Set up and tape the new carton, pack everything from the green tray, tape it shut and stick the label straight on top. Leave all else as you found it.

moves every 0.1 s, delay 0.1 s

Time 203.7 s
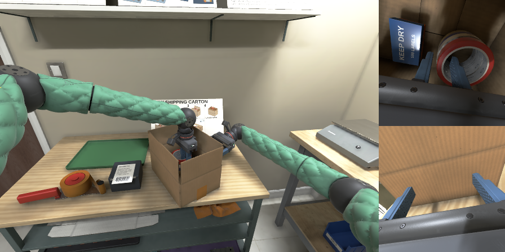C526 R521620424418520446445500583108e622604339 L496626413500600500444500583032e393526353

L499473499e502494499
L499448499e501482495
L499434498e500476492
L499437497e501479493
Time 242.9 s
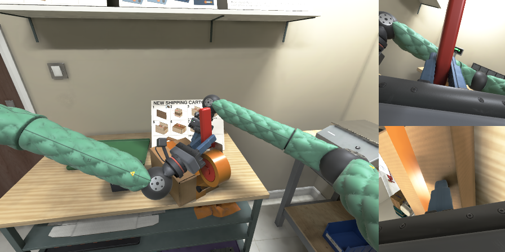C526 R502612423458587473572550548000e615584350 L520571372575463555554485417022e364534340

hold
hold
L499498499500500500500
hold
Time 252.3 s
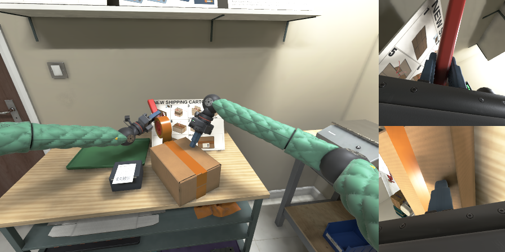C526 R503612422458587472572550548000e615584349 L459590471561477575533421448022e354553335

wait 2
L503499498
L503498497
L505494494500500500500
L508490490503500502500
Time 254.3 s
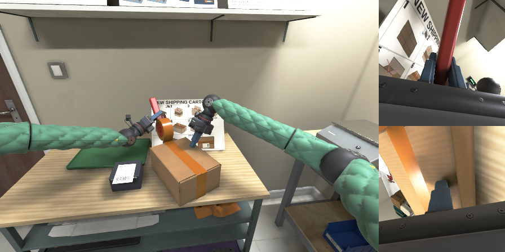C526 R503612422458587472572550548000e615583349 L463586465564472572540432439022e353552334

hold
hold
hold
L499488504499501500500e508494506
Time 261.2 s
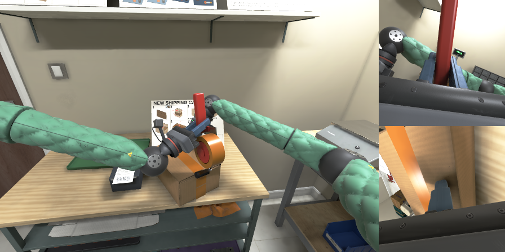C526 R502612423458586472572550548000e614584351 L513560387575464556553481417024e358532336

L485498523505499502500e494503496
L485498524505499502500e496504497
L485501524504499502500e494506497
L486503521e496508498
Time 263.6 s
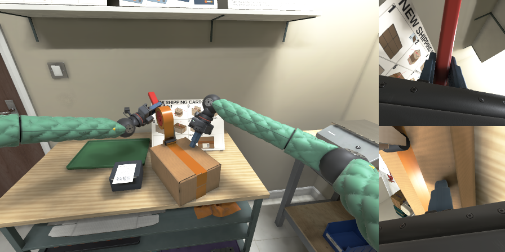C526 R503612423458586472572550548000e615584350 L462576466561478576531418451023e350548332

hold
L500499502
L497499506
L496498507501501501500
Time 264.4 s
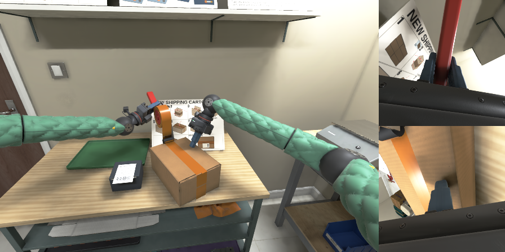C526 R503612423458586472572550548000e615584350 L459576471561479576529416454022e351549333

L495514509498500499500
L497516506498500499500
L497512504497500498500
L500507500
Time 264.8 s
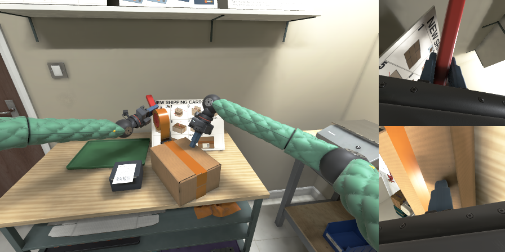C526 R503612422458586472572550548000e615584350 L456583475561480577528415456022e353551335

L502503497498500498500
L504499495
L504498495
L503497496
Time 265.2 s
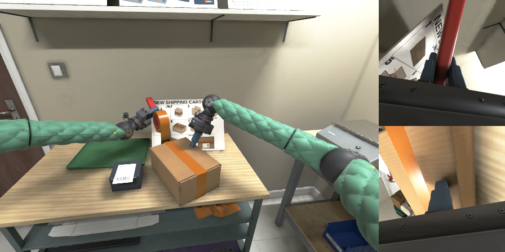C526 R503612422458586472572550548000e615584350 L456585475561480577527414457022e353552335

L502497497498500499500
hold
hold
L503502498
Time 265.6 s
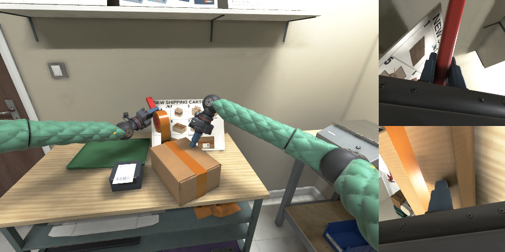C526 R503612422458586472572550548000e615584349 L456585474561480577528414456022e353553334

L503507498
L503510497e509507508
L502510497e508506507
L504508495499500500500
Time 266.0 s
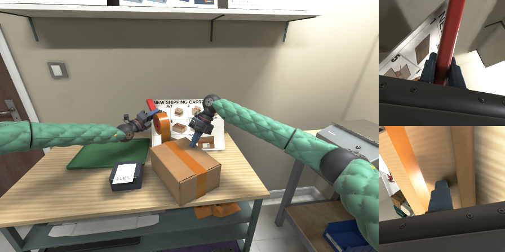C526 R503611422458586472572550548000e615583349 L457588474561480577528415456022e353553335

L505506493501500501500
L507503490503501502500
L509499488505501503500
L511492486507501505500
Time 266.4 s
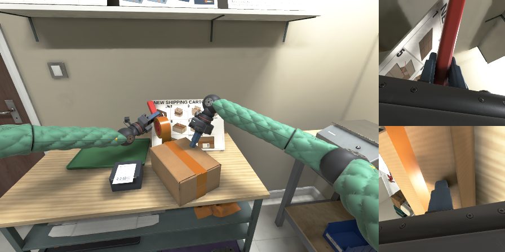C526 R503612422458586472572550548000e615584349 L458591472561478576531419451022e353555335

L511486484508501505500
L511484484508500505500
L510486485507500505500e504496503
L509488487506501504500
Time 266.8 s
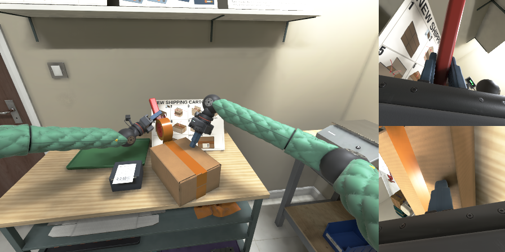C526 R503612422458586472572550548000e615584350 L462587466564473572539430440022e352555334

L508490488505501503500
L506494492
L505497495500501500500
hold
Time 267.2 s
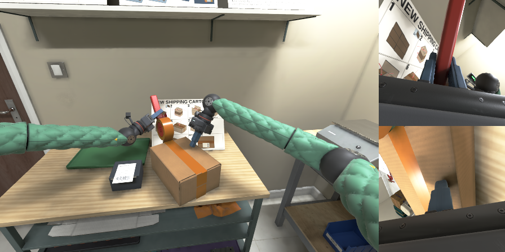C526 R503611422458586472572550548000e615583350 L464583463565470570542437434022e352553334

hold
L498490506
L493479512
L494465510e505486503
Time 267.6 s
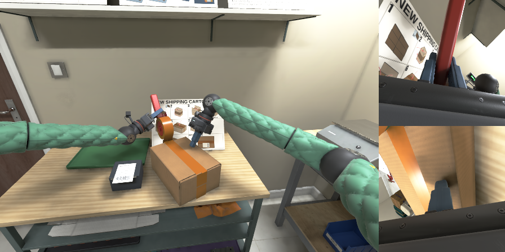C526 R503611422458586472572550548000e615583350 L463581465565470570541437434022e352552334

L500460500501499501500e502484500
L509459485511499507500e502484500
L517465472521500514500
L523469464526500517500
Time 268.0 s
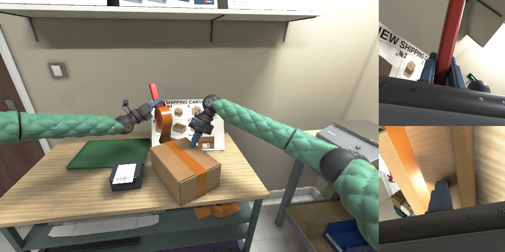C526 R503612423458586472572550548000e615584350 L464567463567468567546447429022e351546332

L525472460526500517500
L527474456521501514500e498493497
L529479455513501508500e498494497
L531484452502501501500e498496497
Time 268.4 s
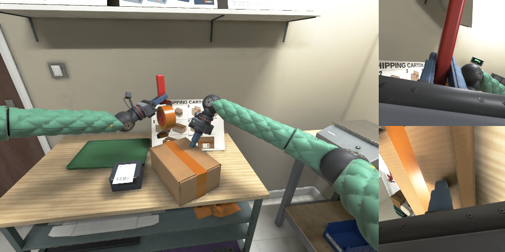C526 R503612423458586472572550548000e615584350 L474556446575464555554485417022e347541328

L532487451494501496500e497500497
L533491449490500495500e499501499
L535496448489500494500e503499503
L534500449488501492500e508498507
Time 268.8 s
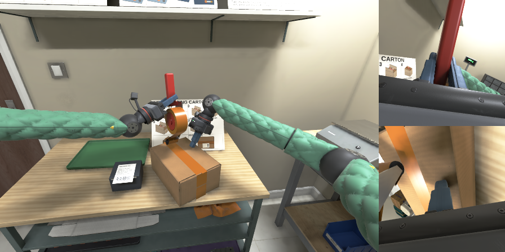C526 R503612423458586472572550548000e615584350 L487552425574465558553476419022e344540325

L534504450487501491500e511498510
L534508450486500491500e513501513
L534511451487500491500e517503517
L534516451491500494500e523505521
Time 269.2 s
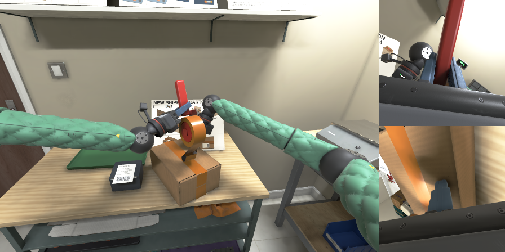C526 R502612423458586472572550548000e615584350 L500555405569468564548455425022e347538328

L534520452498500498500e524509523
L534523453510500506500e526510524
L533526454521500513500e528508524
L533528454526500516500e532506525
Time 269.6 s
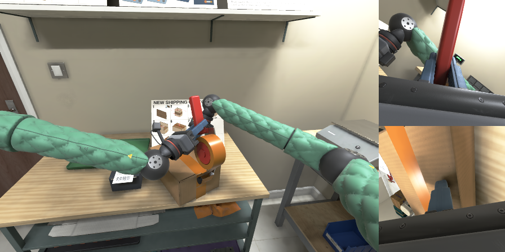C526 R502611423458586472572550548000e614584350 L514564385570466563550460423022e356539336

L531528456525501515500e531507523
L520518471516501510500e522503515
R500507498 L507505490e508502505
hold
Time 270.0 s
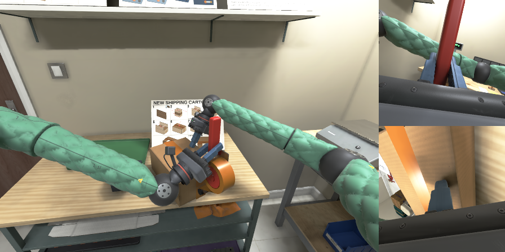C526 R502612423458586472572551548000e614584350 L523575370577463552554494416022e368541345

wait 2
L501498499
hold
L500499500
L500499500
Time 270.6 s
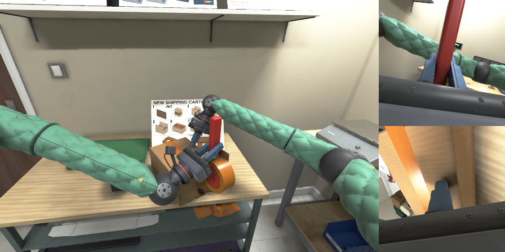C526 R502612423458586473572550548000e614584350 L523574370577463552554494416022e368540345

hold
hold
L499497502
L496497506
L494497508500499500500
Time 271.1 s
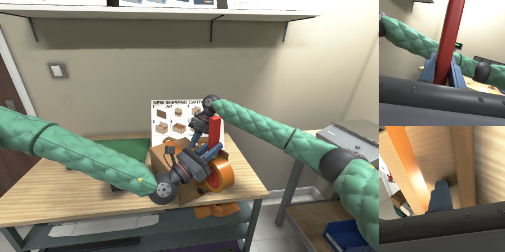C526 R502612423458586473572550548000e614584350 L523574371577463552554493416022e367540344

L494498509
L495498507
L496498506
L497498504
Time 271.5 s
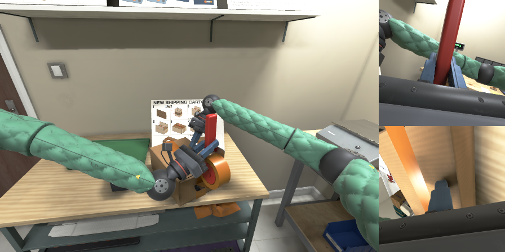C526 R502612423458586473572550548000e615584350 L520574375576463553554492416022e365541343

L498498503
L499498502
hold
hold
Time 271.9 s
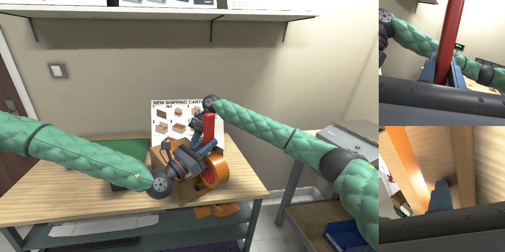C526 R502612423458586473572550548000e614584350 L520574376576463553554490416022e364541342

hold
L501495500e502496501
L501491499e502493500
L501487499e501491499
L501486499e501492499
L501484499e501492499
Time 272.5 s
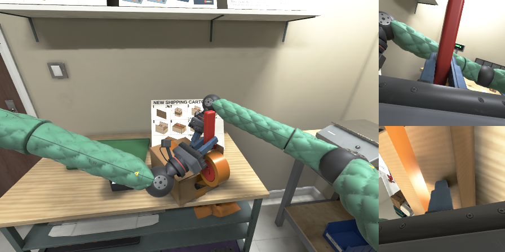C526 R502611423458586473572550548000e614584350 L520571376576463553554491416022e364539342

L500484499e500492498
L500485499e500493498
L500485500e500493498
L499485503502500500500e499494498
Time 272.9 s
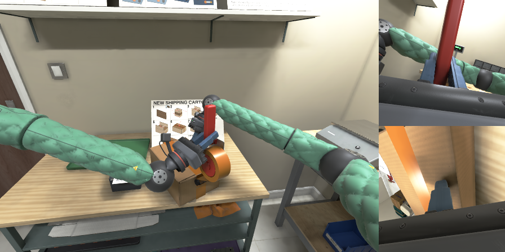C526 R502612423458586473572550548000e614584350 L520566376576463553554491416022e363535341

L497487505501500500500
L495489507501500500500
L494490508501499500500
L493493510501499501500
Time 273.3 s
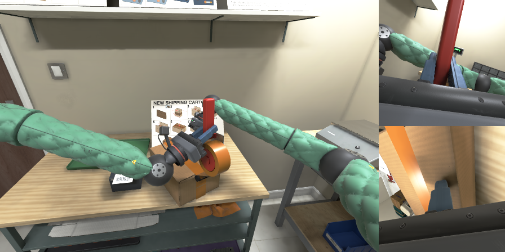C526 R502612423458586473572550548000e614584350 L519562378576463554553488416022e361533339

L493496510501499501500
L493498511
L493499511503500502500e496501497
L495499508e500501499
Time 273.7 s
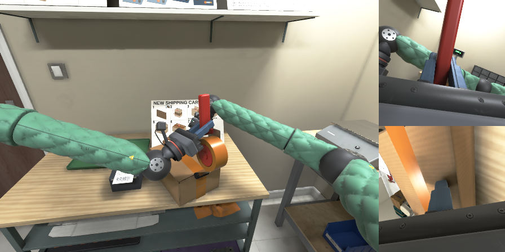C526 R502612423458586473572550548000e614584350 L516560382575463555553483417022e359534337

L498499504504499502500e501501501
hold
hold
L499500503
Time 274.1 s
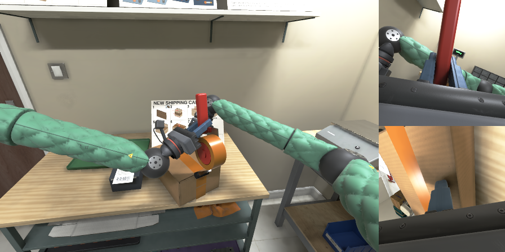C526 R502612423458586473572550548000e614584350 L515560383574463556553482417023e358534337

L496501506
L492501512
L488500518
L485499522504499502500e493502495
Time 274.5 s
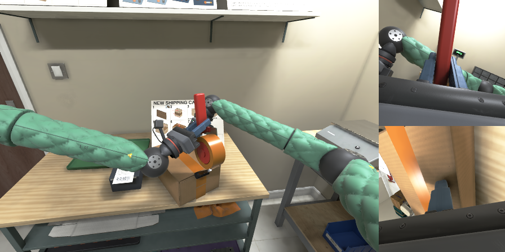C526 R502612423458586473572550548000e614584350 L514560386574463556553481417024e357535336

L485498524e494503496
L485498524505499502500e494504496
L486499523505499502500e494506497
L486502522e497505498
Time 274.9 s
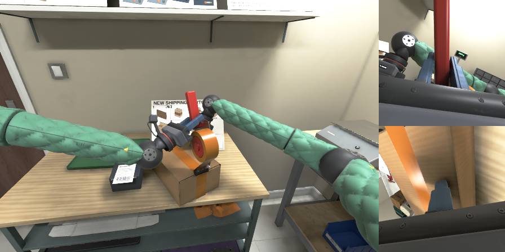C526 R502612423458586473572550548000e614584351 L508559395574463556553479418027e353535333

L486503521502500501500
L486503520501500500500
L485503522500500500500
L481504529496500498500e497508499
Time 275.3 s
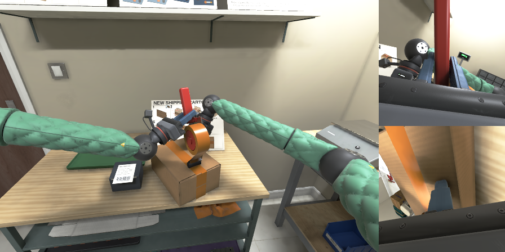C526 R502612423458586473572550548000e614584350 L502559404574463556553480418027e351536331

L476504538492499495500e496509499
L473505541490499494500e497512500
L472507542489500493500e498513501
L473508541489500493500e498512501
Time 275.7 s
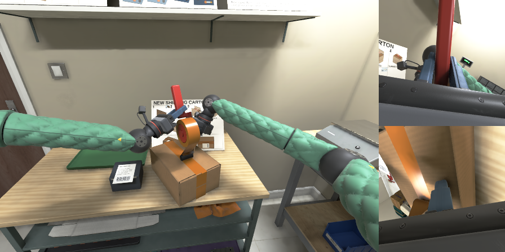C526 R502612423458586473572550548000e615584350 L493560419571464561551467421025e348539329

L473509541489499494500e501512503
L473510541489499494500e502511504
L474511540488500494500e503512505
L474512540488500494500e506511507
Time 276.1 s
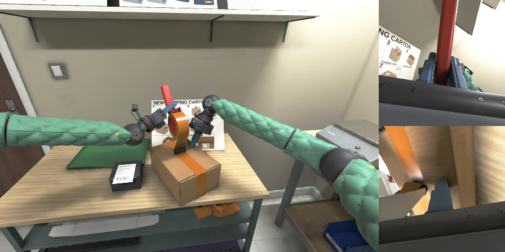C526 R502612423458586473572550548000e615584350 L481564436567467567546448428024e347543329

L475512538489500493500e508512509
L476514537489499493500e508512509
L476515537489499494500e509512510
L477516535490500494500e510513511
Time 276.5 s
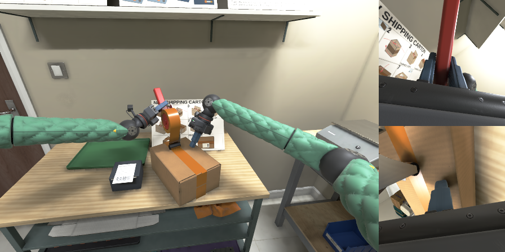C526 R503611423458586473572550548000e615584350 L470569453564473572538430440023e347547330

L479515533491500494500e511512511
L488510520495500497500
hold
L501498499502499502500
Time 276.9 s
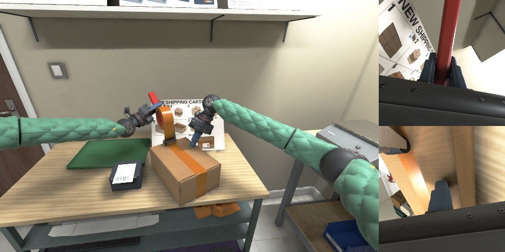C526 R503611423458586472572550548000e615583350 L462575466562478576530418452023e349550332

hold
hold
L499499502
L497499506
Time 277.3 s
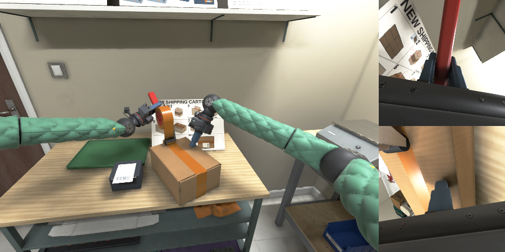C526 R503611423458587473572550548000e615583350 L462575466561479576531418452023e349550332

L495500508501500501500
L495500508
L496499507500500500500
L497499505500500500500
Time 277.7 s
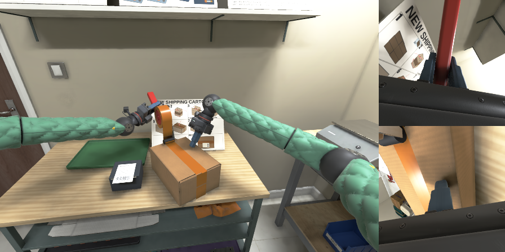C526 R503611423458586473572550548000e615583350 L460576470561479576531417453023e350550332

L497501505499500500500
L497504505499500500500
L499504503
L501504500
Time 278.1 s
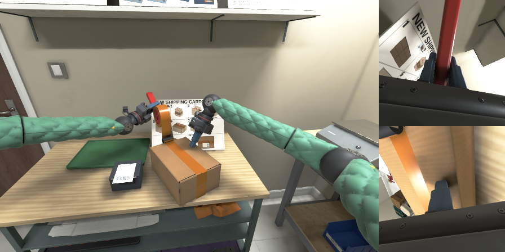C526 R503611423458586473572550548000e615583350 L458577472561480577529416455023e351551333

L502504497
L503504496
L503505496504500502500
L503506496e508504507
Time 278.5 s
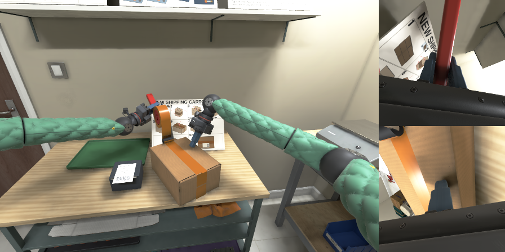C526 R503611423458587473572550548000e615583350 L458578473561481577528414457023e351552333

hold
hold
hold
L504502496
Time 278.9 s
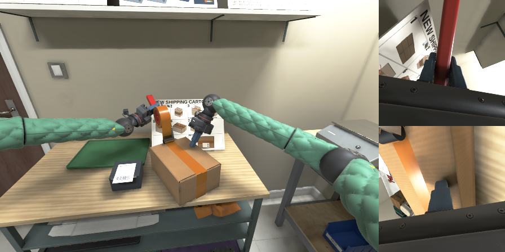C526 R503611423458586473572550548000e615583350 L458579472561481577527413458023e351551333

L505502494
hold
hold
hold
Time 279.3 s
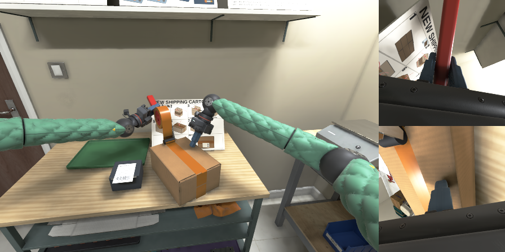C526 R503611423458586473572550548000e615583350 L459579471561481577527413458023e351551333

L503501496
L504501494
hold
hold
hold
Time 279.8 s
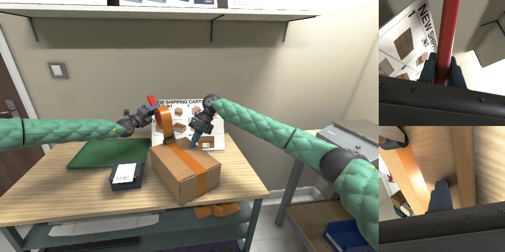C526 R503611423458586473572550548000e615583350 L459579470561481577527413458023e350551333

L503502495
L504501493
hold
hold
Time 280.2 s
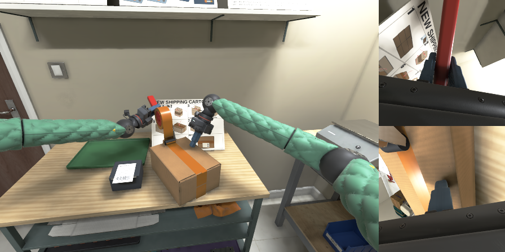C526 R503611423458586473572550548000e615583350 L460579469560481577527414458023e350552333

L502502498
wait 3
L503501496
L504501494
hold
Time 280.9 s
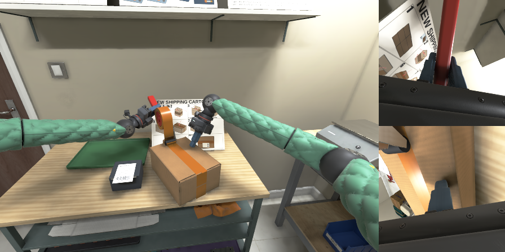C526 R503611423458587473572550548000e615583350 L461579469561481577527414458023e350552333

hold
hold
L501496499
L499490501
L497490504
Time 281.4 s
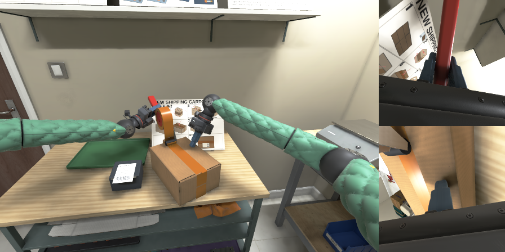C526 R503611423458586473572550548000e615583350 L461579468561481577527414457023e350552332

L495494507
L494496509
L494496509e510500509
L495497509502499501500
